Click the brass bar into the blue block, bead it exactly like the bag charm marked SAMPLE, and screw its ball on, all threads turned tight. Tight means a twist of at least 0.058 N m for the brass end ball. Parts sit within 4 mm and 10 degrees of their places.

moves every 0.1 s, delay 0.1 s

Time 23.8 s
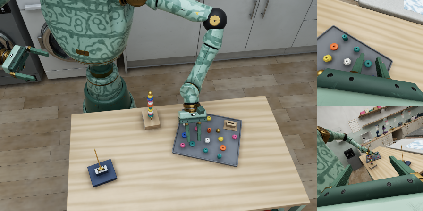C552 R388721467597508476475514404110e299719543 L539788426507572431401500489034e554689500

hold
hold
hold
L498506501
L496512501
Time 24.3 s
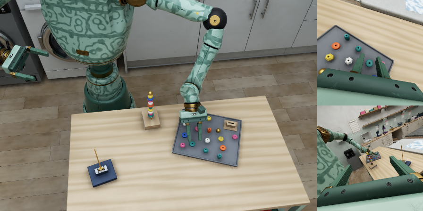C552 R388721467597508476475514404110e299719543 L539788426508572431401500488034e554689500

L496516501
L498516501500500499500
L499513501
L500508500
L500504500
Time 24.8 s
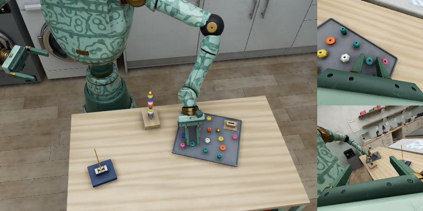C552 R388721467597508476475514404110e299719543 L538796426509572431401500488034e552695498

hold
hold
L500500501500500500488
hold
L500500500
hold
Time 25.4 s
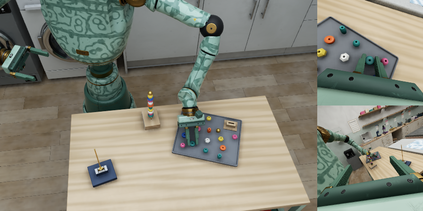C552 R388721467597508476475514404110e299719543 L538797426509572431401500488025e552695498

L500499500500500500496
hold
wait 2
L500490500
L498479500
L491469495501499500500
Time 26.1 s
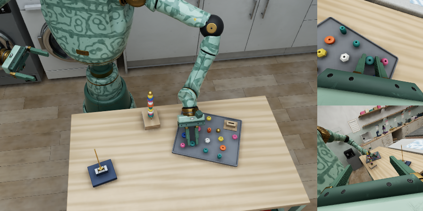C552 R388721467597508476475514404110e299719543 L538795426509572431401500488025e552694498

L482465489501498500500
L471468482500497500500
L461473476500496501500
L457476473500495500500
L456477474501495500500
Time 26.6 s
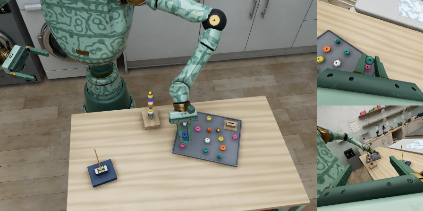C552 R388721467597508476475514404110e299719543 L527779419512572431401500483025e553689497

L455477476501495500500
L454476478500495500500e481516473
L454476481500495500500e478514471
L452476484500495500500
L450476488500494500500
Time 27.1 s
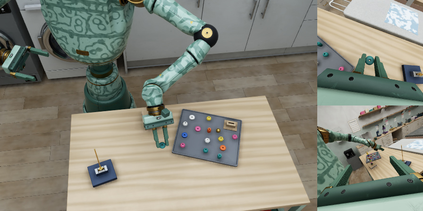C552 R388721467597508476475514404110e299719543 L503767406518572433403501474025e544697484

L451477491500494500500
L451477494500495500500
L450477496500495500500
L449476498500495500500
L449477499500495499500
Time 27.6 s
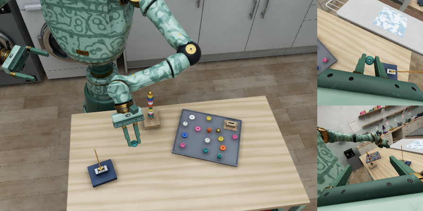C552 R388721467597508476475514404110e299719543 L477755401525572435407500464025e527705469

L448479498500495499500
L450483496500495500500
L456488494500495500500
L463493494499496500500
L473497495499497500500
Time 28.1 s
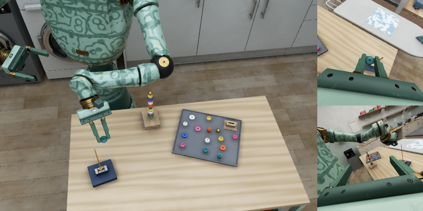C552 R388721467597508476475514404110e299719543 L450745399531572438410501456025e501709457

L483499497
L493499498
hold
L501500500
hold
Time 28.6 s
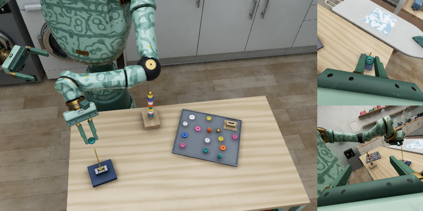C552 R388721467597508476475514404110e299719543 L442744397533572439412500453025e492709455

hold
L503501494
L506502487
L507502484
L507502486
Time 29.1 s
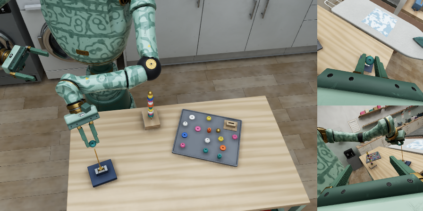C552 R388721467597508475475514404110e299719543 L444745393533572439412501453025e492708455

L505503491
L502506495
L500509498
L500513500
L500522501
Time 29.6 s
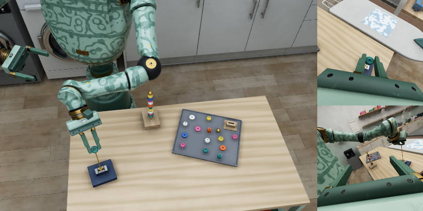C552 R388721467597508476475514404110e299719543 L445747389533571438412500453024e492708454

L500533500
L500536499
L501538500e495509503
L500541500500499501500
L500540500
